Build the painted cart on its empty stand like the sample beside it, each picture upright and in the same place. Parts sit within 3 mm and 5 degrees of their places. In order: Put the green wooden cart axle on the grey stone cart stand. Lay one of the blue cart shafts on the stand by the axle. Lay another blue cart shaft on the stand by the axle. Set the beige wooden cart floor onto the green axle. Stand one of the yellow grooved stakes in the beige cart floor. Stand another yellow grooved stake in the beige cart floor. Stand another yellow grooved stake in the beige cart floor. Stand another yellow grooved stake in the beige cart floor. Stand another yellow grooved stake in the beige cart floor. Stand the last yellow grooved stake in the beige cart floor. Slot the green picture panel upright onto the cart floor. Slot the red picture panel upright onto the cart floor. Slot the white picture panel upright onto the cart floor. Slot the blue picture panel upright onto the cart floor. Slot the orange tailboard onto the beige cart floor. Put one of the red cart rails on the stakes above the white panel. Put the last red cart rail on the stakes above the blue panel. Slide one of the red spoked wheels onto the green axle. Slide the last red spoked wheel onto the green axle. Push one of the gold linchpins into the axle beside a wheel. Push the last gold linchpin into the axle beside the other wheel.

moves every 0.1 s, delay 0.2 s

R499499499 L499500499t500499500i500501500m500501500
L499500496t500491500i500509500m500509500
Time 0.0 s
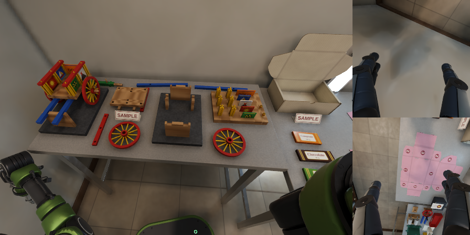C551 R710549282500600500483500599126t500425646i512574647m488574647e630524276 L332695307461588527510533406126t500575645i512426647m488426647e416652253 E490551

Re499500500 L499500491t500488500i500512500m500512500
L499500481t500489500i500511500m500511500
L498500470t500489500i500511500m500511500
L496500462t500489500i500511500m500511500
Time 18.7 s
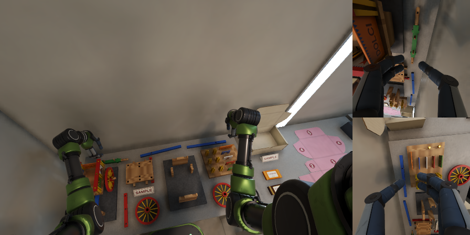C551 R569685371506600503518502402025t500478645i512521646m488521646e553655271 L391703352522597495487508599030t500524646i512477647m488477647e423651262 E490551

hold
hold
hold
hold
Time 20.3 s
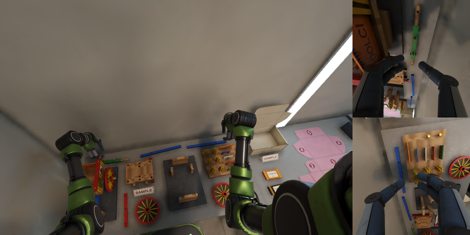C551 R565689370500600500516500401025t500478645i512521646m488521646e553655270 L392709353522597495487508599030t500524646i512477647m488477647e423651262 E490551

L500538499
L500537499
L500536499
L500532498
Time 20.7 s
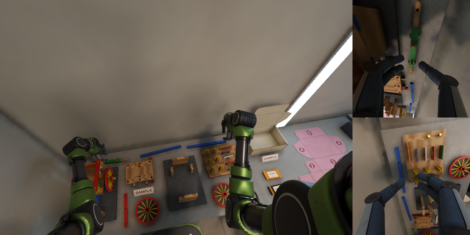C551 R565689370500600500516500401025t500478645i512521646m488521646e553655270 L392723353522597495487508599030t500524646i512477647m488477647e423650264 E490551

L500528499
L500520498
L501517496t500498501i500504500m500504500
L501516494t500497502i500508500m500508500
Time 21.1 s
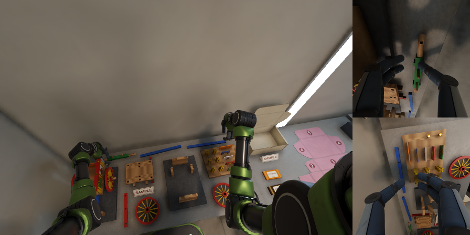C551 R565689370500600500516500401025t500478645i512521646m488521646e552655270 L391734354522597496487507599027t500521644i512477647m488477647e421649267 E490551

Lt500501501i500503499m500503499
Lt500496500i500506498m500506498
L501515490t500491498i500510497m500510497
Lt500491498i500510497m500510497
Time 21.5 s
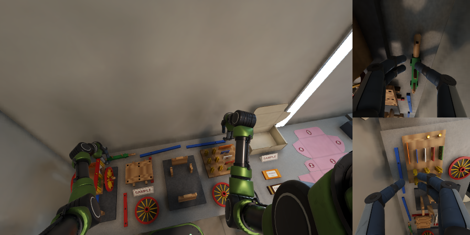C551 R565689371500600500516500401025t500478645i512521646m488521646e551655271 L390734356521598498487505599016t500515642i512482646m488482646e419648269 E490551

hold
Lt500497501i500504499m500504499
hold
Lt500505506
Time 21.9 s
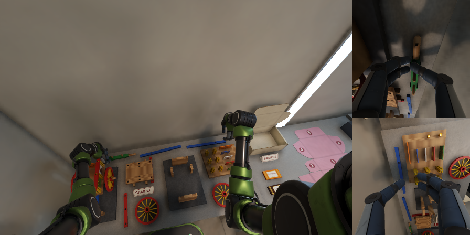C551 R565689370500600500516500401025t500478645i512521646m488521646e552655270 L391736355521598497487506599000t500503637i512492643m488492643e420648268 E490551

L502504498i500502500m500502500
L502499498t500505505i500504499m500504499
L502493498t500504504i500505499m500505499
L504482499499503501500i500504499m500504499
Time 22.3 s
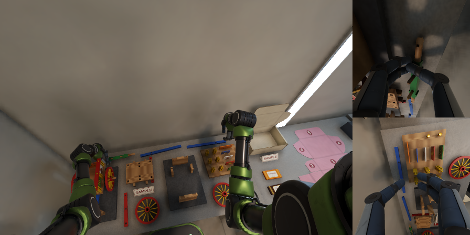C551 R565689370500600500516500401025t500478645i512521646m488521646e552655271 L391737354521598496487507599000t500498637i512492644m488492644e420648269 E490551

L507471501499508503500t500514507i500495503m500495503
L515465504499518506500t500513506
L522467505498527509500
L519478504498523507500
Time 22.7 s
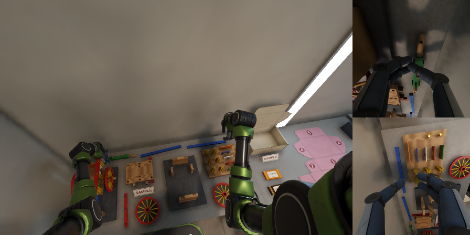C552 R565689370500600500516500401025t500478645i512521646m488521646e553655270 L393732353520598494491508599000t500503641i512493645m488493645e422649265 E490551

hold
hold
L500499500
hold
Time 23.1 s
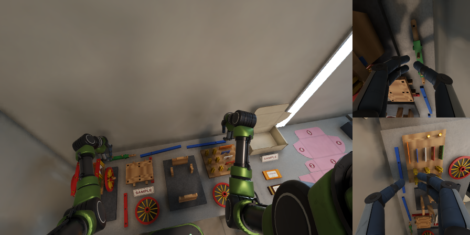C551 R565689370500600500516500401025t500478645i512521646m488521646e552655270 L398723354509599488515510598008t500513645i512488647m488488647e424650266 E490551

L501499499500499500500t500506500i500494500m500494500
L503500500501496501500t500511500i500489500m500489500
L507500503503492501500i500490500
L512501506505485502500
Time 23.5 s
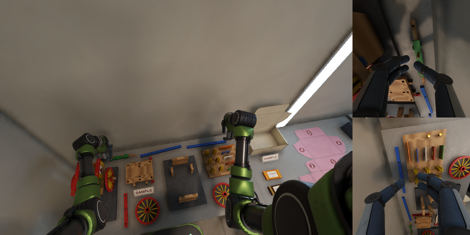C551 R565689370500600500516500401025t500478645i512521646m488521646e553655270 L398723354510599488515510598010t500515645i512487647m488487647e425650266 E490551

L515503508507480502500t500502500m500497500
L517509508507479503500
L514515508506483503500
L509523505504489502500
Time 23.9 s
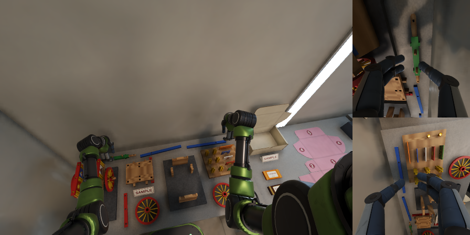C551 R565689370500600500516500401025t500478645i512521646m488521646e553655270 L402724357509600496496505600030t500524645i512478647m488477647e429652262 E490551

L504527502
L501527500
L500523499
L500516499
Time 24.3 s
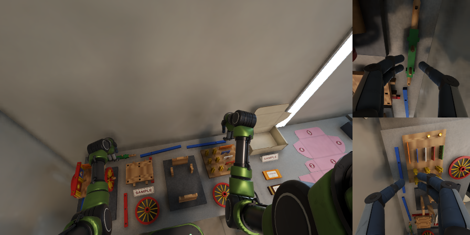C551 R565689370500600500516500401025t500478645i512521646m488521646e552655270 L405731359507600501483500599030t500524645i512477647m488477647e430652262 E490551

L500509498t500495500i500506500m500506500
Lt500494500i500505500m500505500
Lt500495499i500504499m500504499
Lt500490496i500509497m500508497
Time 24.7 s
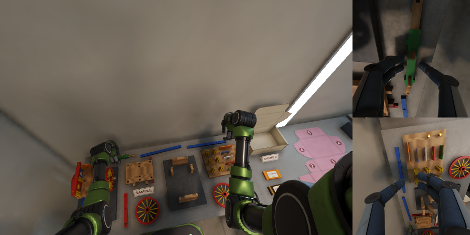C551 R565689370500600500516500401025t500478645i512521646m488521646e553655270 L405738359507600501483500599028t500523645i512478647m488478647e430651264 E490551

Lt500486494i500513496m500512496
hold
Li500509497
hold
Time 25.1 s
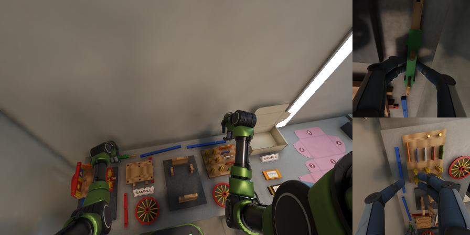C551 R565689370500600500516500401025t500478645i512521646m488521646e552655270 L405738359507600501483500599014t500515643i512485645m488485645e429651264 E490551

L500499499i500509497m500509497
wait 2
L500494499
L500487499
L502477498500503501500
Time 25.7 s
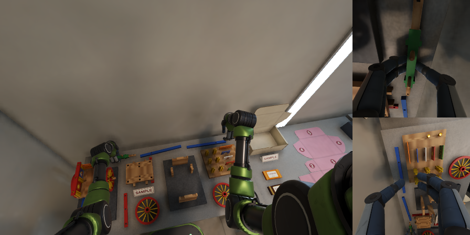C551 R565689370500600500516500401025t500478645i512521646m488521646e552655270 L405738359507600501483500599013t500515643i512485646m488485646e429651264 E490551

L505469498501508503500
L511467496501518506500
L517470495501528510500
L523475494500536513500
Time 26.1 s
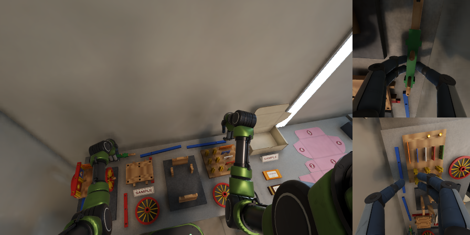C551 R565689370500600500516500401025t500478645i512521646m488521646e553655270 L406732359506600501487500599013t500515643i512485646m488485646e431652261 E490551

L526478494500541514500
L527480493500543515500
L527483492500544515500
L526487492499544515500
